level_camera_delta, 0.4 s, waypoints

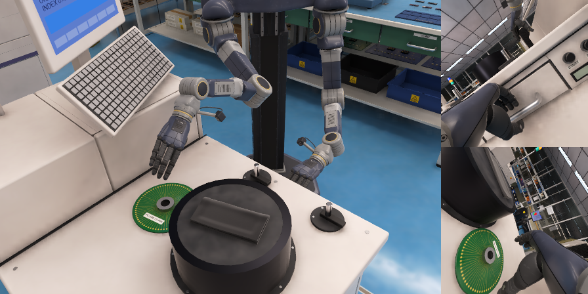R -203 682 821, -45 87 -19, -4 -24 -97, 96, tips 15 -12 123, 21 106 124, 4 106 125, -13 107 122, -28 104 102. L 163 905 905, -47 78 -42, 55 62 56, 30, tips 15 -24 124, 21 -69 125, 4 -69 125, -12 -70 122, -27 -72 109. Camera 1636, -5 61 79, 100 8 0

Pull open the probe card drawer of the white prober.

R500500500t500500500r500500500 L495509496500500500499i500500499m500500500l500500500
